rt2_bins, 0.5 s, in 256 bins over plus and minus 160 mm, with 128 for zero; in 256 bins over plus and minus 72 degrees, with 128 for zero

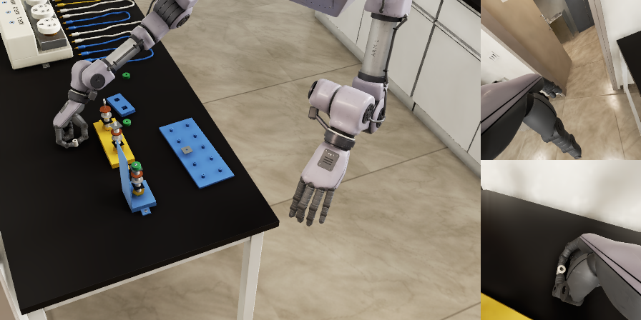R 455 -493 2, 13 42 -90, 86 -49 -11, 3, tips 16 33 108, 22 57 109, 5 44 71, -11 40 63, -27 38 57. L 494 296 315, 0 0 -100, -100 0 0, 96, tips 15 12 123, 26 -105 124, 5 -106 125, -16 -106 122, -40 -102 103. Base. Camera 1338 602 1285, -62 -36 -70, -55 84 5

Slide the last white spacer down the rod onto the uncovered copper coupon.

0 123 130 164 128 128 128 255 128 128 128 128 127 127 128 128 124 128 128 125 128 128 126 128 128 128 128 128 128 0 128 128 128 128 128 128 128 128 128 128 128 128 128 128 128 128 128 128
